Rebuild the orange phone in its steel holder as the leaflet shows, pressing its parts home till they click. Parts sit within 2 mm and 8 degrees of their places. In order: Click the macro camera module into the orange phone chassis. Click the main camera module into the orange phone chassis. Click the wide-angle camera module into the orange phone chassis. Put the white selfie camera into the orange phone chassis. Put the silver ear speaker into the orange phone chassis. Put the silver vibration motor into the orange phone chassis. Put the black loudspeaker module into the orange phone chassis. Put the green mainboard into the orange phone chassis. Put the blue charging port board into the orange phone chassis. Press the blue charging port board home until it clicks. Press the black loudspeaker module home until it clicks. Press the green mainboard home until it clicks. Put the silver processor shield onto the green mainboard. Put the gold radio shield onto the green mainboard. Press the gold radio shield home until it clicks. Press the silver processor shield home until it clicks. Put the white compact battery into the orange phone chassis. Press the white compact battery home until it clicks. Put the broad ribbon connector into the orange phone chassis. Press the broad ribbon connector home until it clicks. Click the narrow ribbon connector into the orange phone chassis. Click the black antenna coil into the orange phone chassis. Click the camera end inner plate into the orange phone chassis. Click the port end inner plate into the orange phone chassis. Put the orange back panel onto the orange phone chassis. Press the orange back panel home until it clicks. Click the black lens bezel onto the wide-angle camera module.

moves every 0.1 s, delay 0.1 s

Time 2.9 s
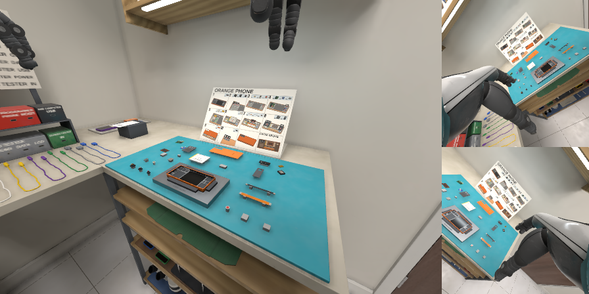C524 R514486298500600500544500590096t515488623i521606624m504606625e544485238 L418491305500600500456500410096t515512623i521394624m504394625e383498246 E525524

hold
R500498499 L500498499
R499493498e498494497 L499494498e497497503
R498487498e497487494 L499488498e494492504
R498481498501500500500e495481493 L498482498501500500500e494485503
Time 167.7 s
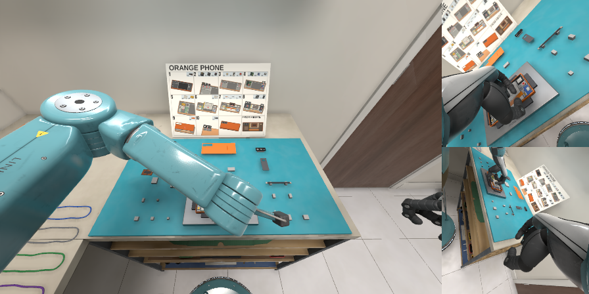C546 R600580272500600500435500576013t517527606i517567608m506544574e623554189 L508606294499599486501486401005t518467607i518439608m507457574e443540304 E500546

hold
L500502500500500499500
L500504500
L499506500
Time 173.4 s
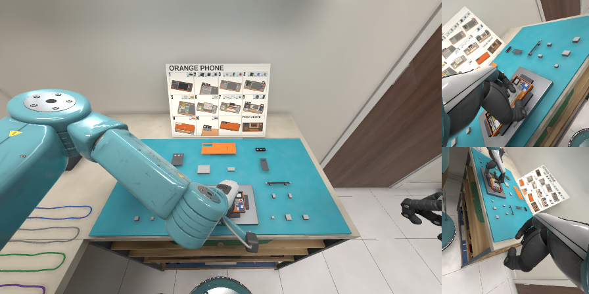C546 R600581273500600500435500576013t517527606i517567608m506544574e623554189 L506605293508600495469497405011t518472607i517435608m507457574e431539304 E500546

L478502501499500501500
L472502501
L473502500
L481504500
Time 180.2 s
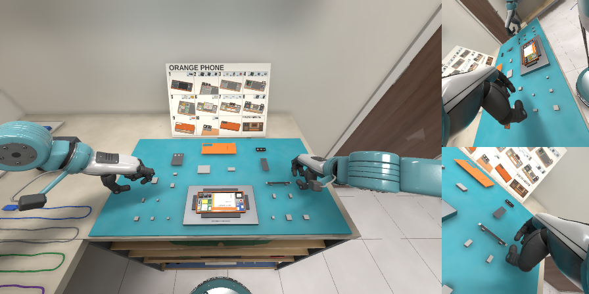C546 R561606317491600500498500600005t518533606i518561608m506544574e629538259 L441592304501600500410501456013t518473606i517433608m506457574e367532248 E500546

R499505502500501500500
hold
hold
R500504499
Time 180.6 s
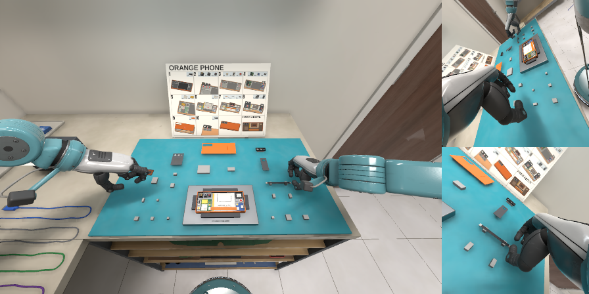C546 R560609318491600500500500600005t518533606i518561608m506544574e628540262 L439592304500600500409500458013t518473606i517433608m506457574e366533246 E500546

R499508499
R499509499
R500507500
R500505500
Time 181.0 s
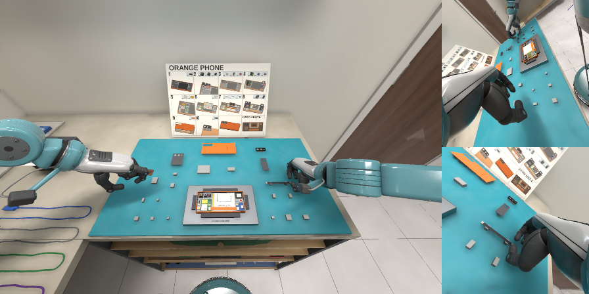C546 R559612318491600500499500600005t518533606i518561608m506544574e627541263 L439592304500600500409500458013t518473606i517433608m506457574e366533246 E500546

R500502500
hold
Rt500503500i500497500
Rt500505500i500495500
hold
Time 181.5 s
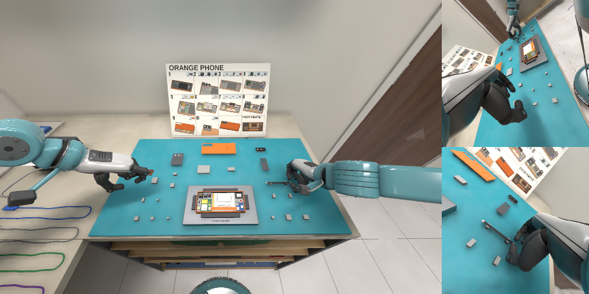C546 R559613318491600500499500600003t518534606i518560608m506543574e627541263 L439592304500600500409500457013t518473606i517433608m506457574e366533246 E500546

Ri501495500
Ri501495500
Ri501495500
Rt500502500i500496500
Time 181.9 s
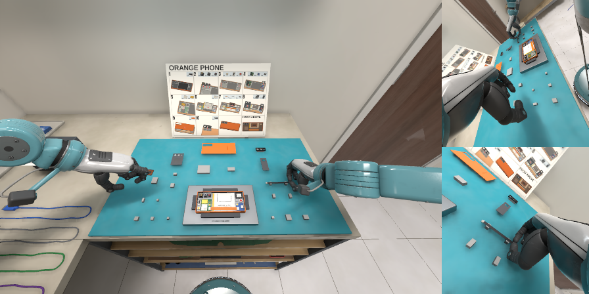C546 R559612318491600500499500600000t518538606i519554608m506543574e627541263 L439592304500600500409500458013t518473606i517433608m506457574e366533246 E500546

Rt500499499i500499499
Rt500501498i500498498m500500498
Rm500500497
Rt500503499i500497499m500500497
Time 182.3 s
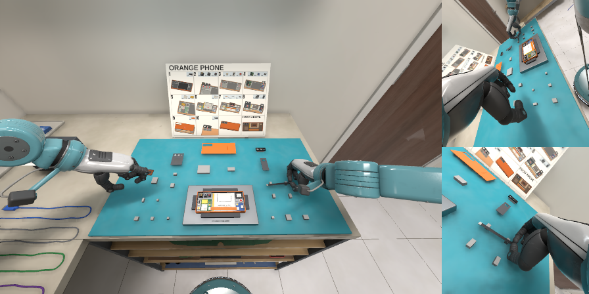C546 R559612318491600500499500600000t518536606i519553608m506544572e627541263 L439592304500600500409500458013t518473606i517433608m506457574e366533246 E500546

Rm500500497
Rm500500497
Rm500500497
Ri501497498m500500497
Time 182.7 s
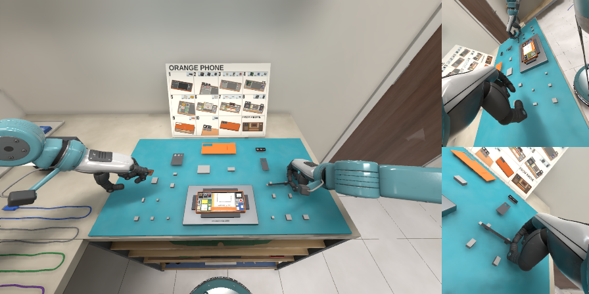C546 R559612318491600500499500600000t517537607i519553608m506544569e627541263 L439592304500600500409500457013t518473606i517433608m506457574e366533246 E500546

R500499500
R500496500
R500490500
R500479500500501500500e502489497
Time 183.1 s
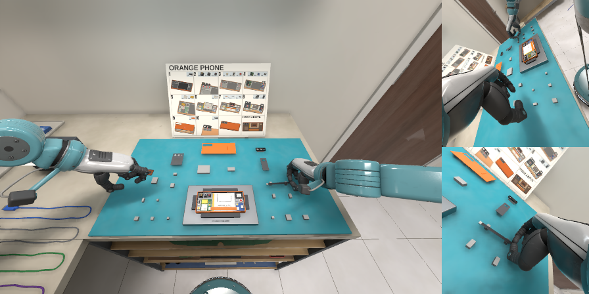C546 R559611318491600500499500600000t518537607i519553608m506544567e627541263 L439592304500600500409500457013t518473606i517433608m506457574e366533246 E500546

R497470500e500485499 Le499505498
R482472499500502500500e493486514
R465479497500503500500e481489533
R454489496500503500500e468493546
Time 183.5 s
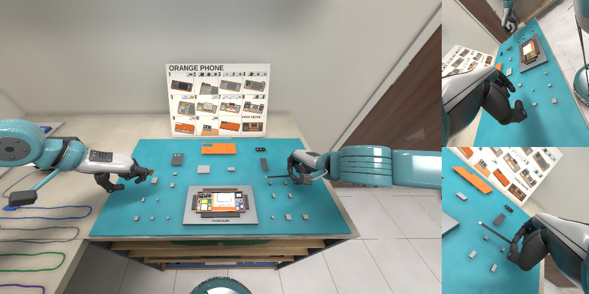C546 R554601318491600500502500600000t517537607i519553608m506544567e626536264 L439592304500600499409500457013t518473606i517433608m506457574e366535246 E500546

R450496495500502500500e460496549
R450500489500502500500
R452500483500502500500
R457501474500502501500
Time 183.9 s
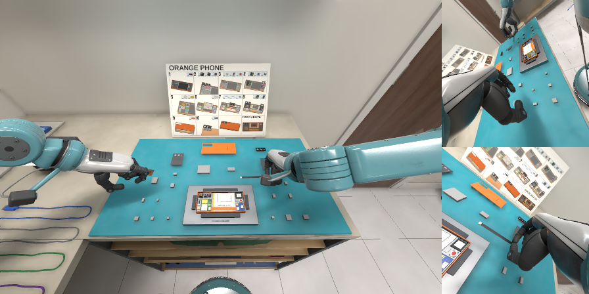C546 R531599313491600501506500600000t517537607i519553608m506544567e606535288 L439592304500600499409500457013t518473606i517433608m506457574e366535246 E500546

R462501468500502501500e452506529
R466505467500502500500e449508526
R470510472500502500500e452512521
R479516482
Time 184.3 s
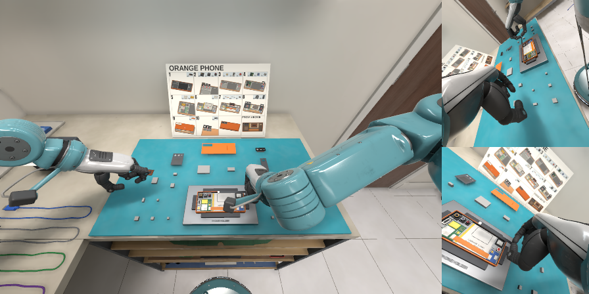C546 R518600301490600501509500600000t517537607i519553608m506544567e591537297 L439592304500600500409500457013t518473606i517433608m506457574e366535246 E500546

R488518491500501500500
R495512497
hold
Rt501504498
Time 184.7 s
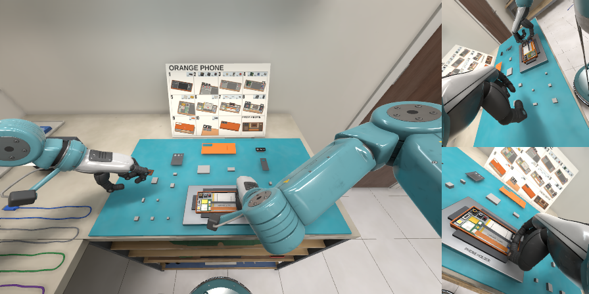C546 R513606298490600502510499599000t517537607i519553608m506544567e580543301 L439592304500600500409500458013t518473606i517433608m506457574e366535246 E500546

hold
R500501500
R500503500499499499500
R500505501499498498500
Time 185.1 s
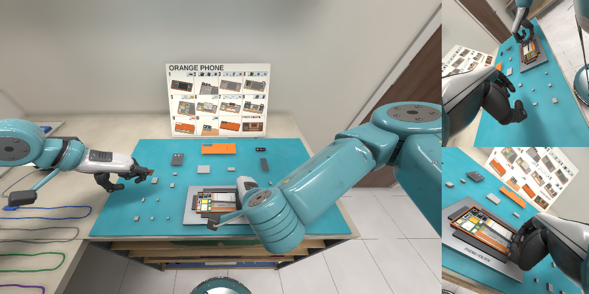C546 R513606298490600501510500600000t518537607i519553608m506544567e580543301 L439592304500600500409500458013t518473606i517433608m506457574e366535246 E500546

R500506501
R500505500
hold
hold
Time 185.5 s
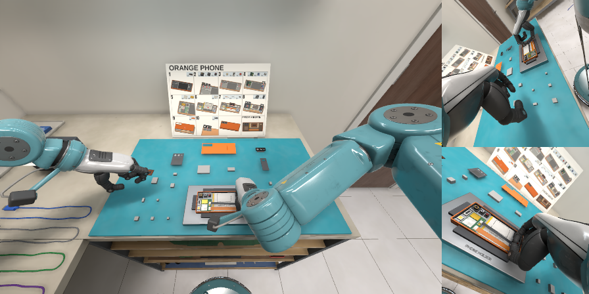C546 R513608298492600500508500600000t518537607i519553608m506544567e580544301 L439592304500600500409500457013t518473606i517433608m506457574e366535246 E500546

hold
Rt501503499i500498499
Rt501502499
Rm500500501
Rm500500502
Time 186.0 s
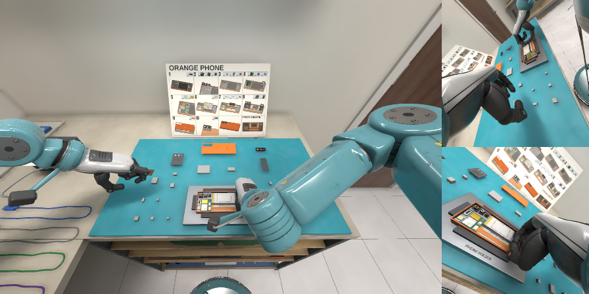C546 R513608298492600500508500600000t518537607i519553608m506544567e580544301 L439592304500600500409500457013t518473606i517433608m506457574e366535246 E500546

Rt500501499i500499499m500500503
Rm500500502
Rt500501500i500499500m500500499
Rt500499500i500501500
hold
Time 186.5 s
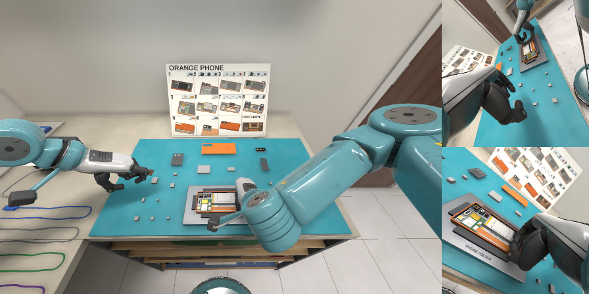C546 R513608298492600501508500600000t518537607i519553608m507543569e580544301 L439592304500600500409500457013t518473606i517433608m506457574e366535246 E500546

Rt500497500i500503500
Rt500496500i499506500m500500502
Rt500499500m500499503
Rm500500505
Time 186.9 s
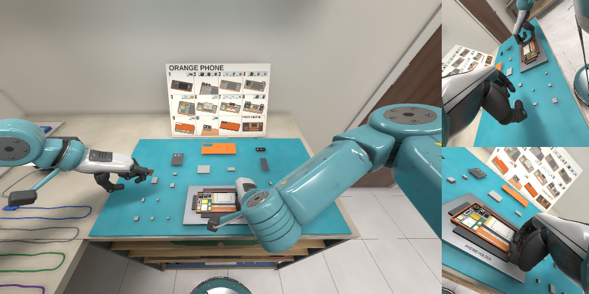C546 R513608298492600501508500600000t518534607i519556608m507544568e580544301 L439592304500600500409500457013t518473606i517433608m506457574e366535246 E500546

Rm500500504
hold
Rm500500502
hold
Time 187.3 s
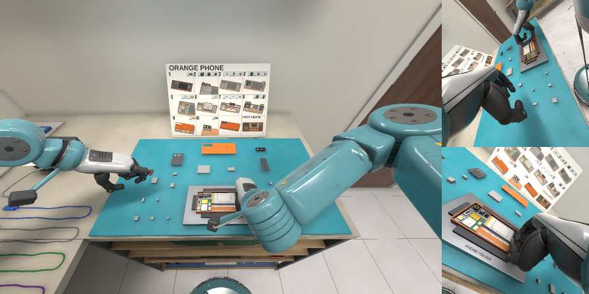C546 R513608298492600501508500600002t518534607i518559608m507543574e580544301 L439592304500600500409500457013t518473606i517433608m506457574e366535246 E500546

hold
R500496500
R500493500500499500500t500502500i501497500
R497495501500493499500t500504500i501495500
R494498500500486499500t500504500i501495500e504490499
R493500500500483499500i500495500e506490498
